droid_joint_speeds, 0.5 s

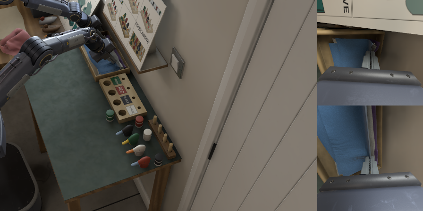R joints -23 68 -4 52 -46 42 -38, 733 -4 53, 57 -6 -82, 82 -8 57, 2. L joints -3 58 2 60 -35 32 -74, 749 168 55, 56 -5 -83, 82 -8 56, 2. Torso joints 446. Base. Camera 93 -1202 1362, 40 50 -76, 85 -52 11

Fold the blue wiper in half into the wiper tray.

[0.04, 0.09, 0.01, -0.12, 0.01, 0.00, -0.05, 0.99, 0.02, 0.10, 0.01, -0.11, 0.00, 0.00, -0.03, 1.00, 0.000, 0.000, 0.000, 0.000]
